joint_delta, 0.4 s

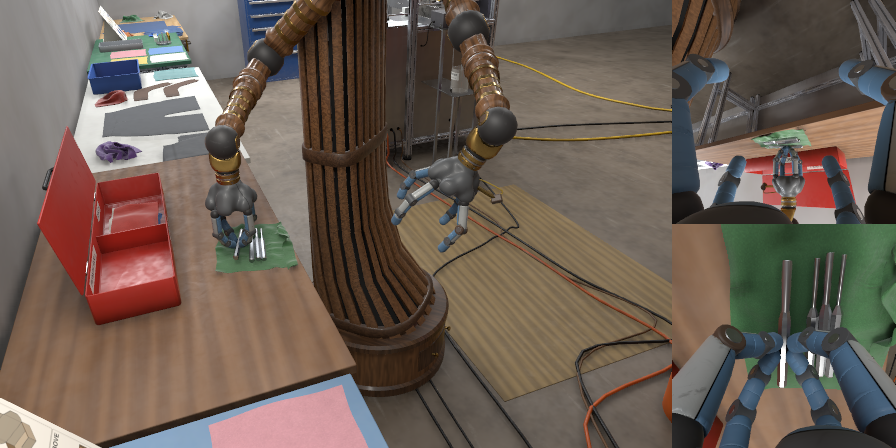R joints 5 -50 63 103 44 -79 -57, -132 -633 885, 0 0 -100, 98 -18 0, 10, tips 0 -15 176, 15 3 176, 3 14 176, -16 -4 177. L joints -52 55 -37 26 61 -82 -147, 331 -480 983, -50 -14 -86, 78 -51 -36, 160, tips 0 89 179, 90 0 179, 0 -90 179, -90 0 179. Torso joints 601. Base. Camera 654 -1505 1599, -42 75 -51, 88 47 -3

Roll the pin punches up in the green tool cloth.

R444496513489502434529490t500508496i488498493m497488493r513503493 L499502500496501501498499t500500500i501500499m500500500r500500499 B500500500
